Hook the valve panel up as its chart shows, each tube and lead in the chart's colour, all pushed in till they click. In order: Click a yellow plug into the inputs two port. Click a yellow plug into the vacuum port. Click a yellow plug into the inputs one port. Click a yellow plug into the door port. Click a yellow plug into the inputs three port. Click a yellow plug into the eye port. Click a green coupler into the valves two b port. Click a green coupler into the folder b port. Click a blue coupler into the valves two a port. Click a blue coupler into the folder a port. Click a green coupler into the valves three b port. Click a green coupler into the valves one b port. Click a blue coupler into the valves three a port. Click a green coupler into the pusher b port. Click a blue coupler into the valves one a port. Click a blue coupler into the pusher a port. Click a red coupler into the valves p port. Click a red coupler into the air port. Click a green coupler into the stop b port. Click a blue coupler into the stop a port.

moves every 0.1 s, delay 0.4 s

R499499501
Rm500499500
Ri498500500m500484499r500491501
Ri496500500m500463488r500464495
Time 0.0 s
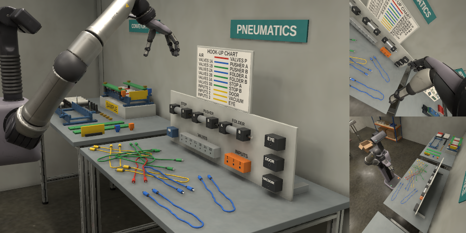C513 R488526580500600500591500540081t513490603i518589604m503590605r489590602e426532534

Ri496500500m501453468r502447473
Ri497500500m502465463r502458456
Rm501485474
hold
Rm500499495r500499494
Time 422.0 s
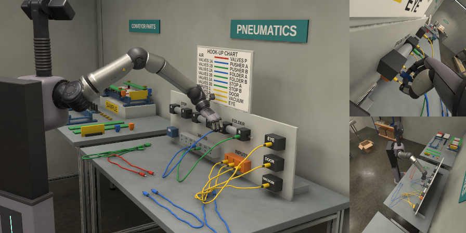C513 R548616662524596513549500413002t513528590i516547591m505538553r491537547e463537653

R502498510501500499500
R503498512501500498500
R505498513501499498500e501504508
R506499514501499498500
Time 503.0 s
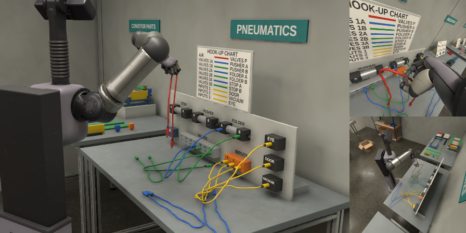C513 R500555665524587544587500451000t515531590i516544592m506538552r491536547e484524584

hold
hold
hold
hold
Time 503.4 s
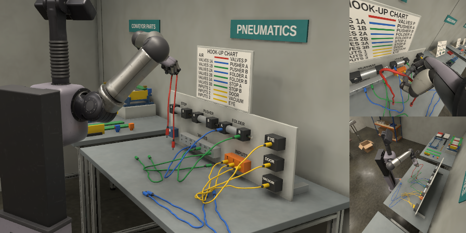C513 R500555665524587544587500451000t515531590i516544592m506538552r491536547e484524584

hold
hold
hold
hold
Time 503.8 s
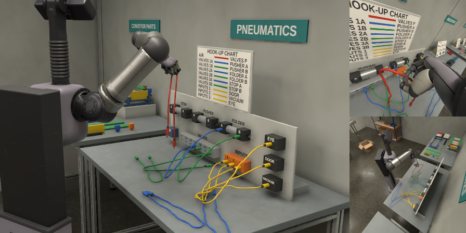C513 R500555665524587544587500451000t515531590i516544592m506538552r491536547e484524584

hold
hold
hold
hold
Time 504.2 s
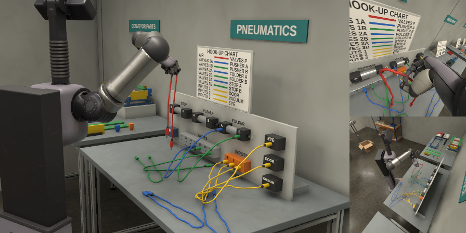C513 R500555665524587544587500451000t515531590i516544592m506538552r491536547e484524584

hold
hold
hold
hold
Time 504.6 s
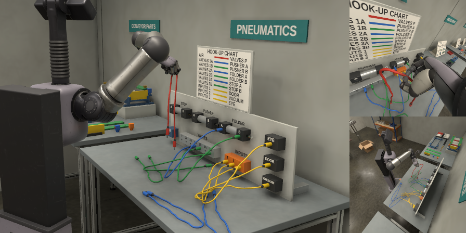C513 R500555665524587544587500451000t515531590i516544592m506538552r491536547e484524584

hold
hold
hold
hold
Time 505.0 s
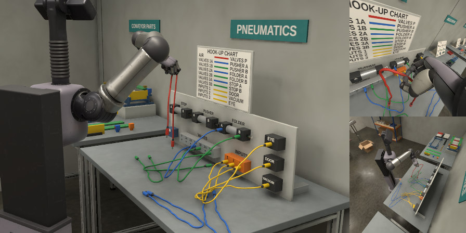C513 R500555665524587544587500451000t515531590i516544592m506538552r491536547e484524584

hold
hold
hold
hold
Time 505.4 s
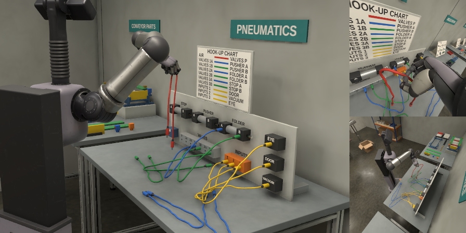C513 R500555665524587544587500451000t515531590i516544592m506538552r491536547e484524584

hold
hold
hold
hold
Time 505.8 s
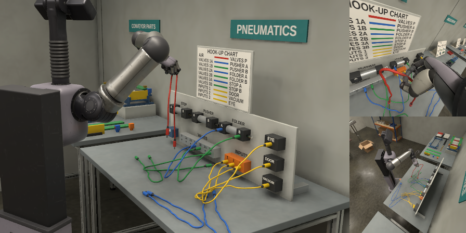C513 R500555665524587544587500451000t515531590i516544592m506538552r491536547e484524584

hold
hold
hold
hold
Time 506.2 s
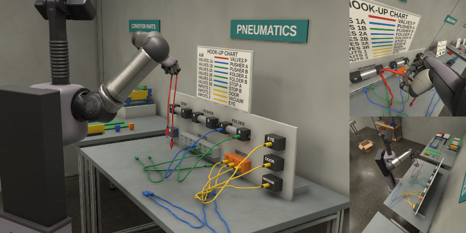C513 R500555665524587544587500451000t515531590i516544592m506538552r491536547e484524584

hold
hold
hold
hold
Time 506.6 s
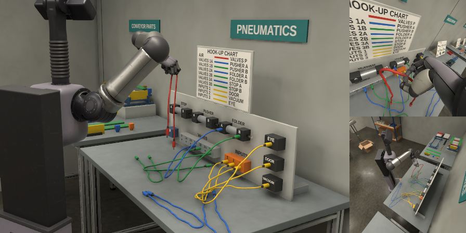C513 R500555665524587544587500451000t515531590i516544592m506538552r491536547e484524584

hold
hold
hold
hold
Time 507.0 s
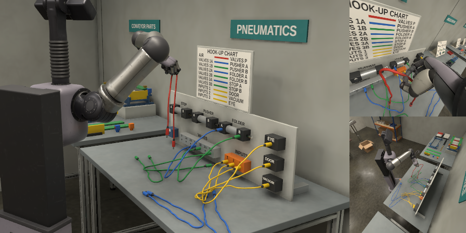C513 R500555665524587544587500451000t515531590i516544592m506538552r491536547e484524584

hold
hold
hold
hold
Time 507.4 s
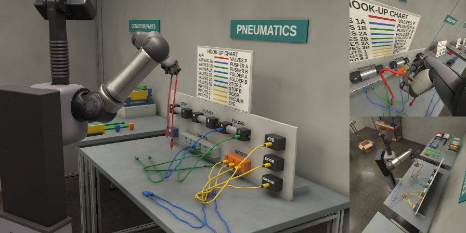C513 R500555665524587544587500451000t515531590i516544592m506538552r491536547e484524584

hold
hold
hold
hold
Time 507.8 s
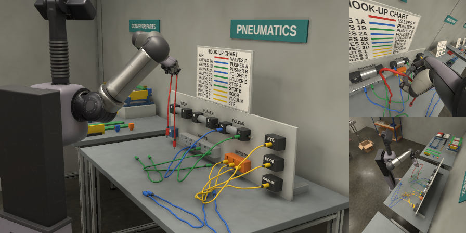C513 R500555665524587544587500451000t515531590i516544592m506538552r491536547e484524584

hold
hold
hold
hold
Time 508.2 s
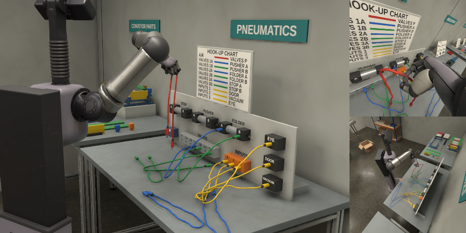C513 R500555665524587544587500451000t515531590i516544592m506538552r491536547e484524584

hold
hold
hold
hold
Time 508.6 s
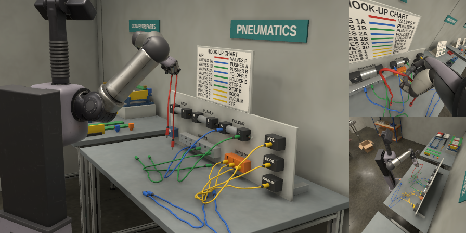C513 R500555665524587544587500451000t515531590i516544592m506538552r491536547e484524584

hold
hold
hold
hold
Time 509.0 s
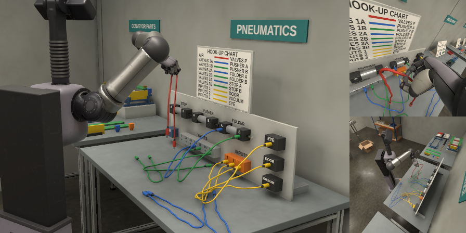C513 R500555665524587544587500451000t515531590i516544592m506538552r491536547e484524584

hold
hold
hold
hold
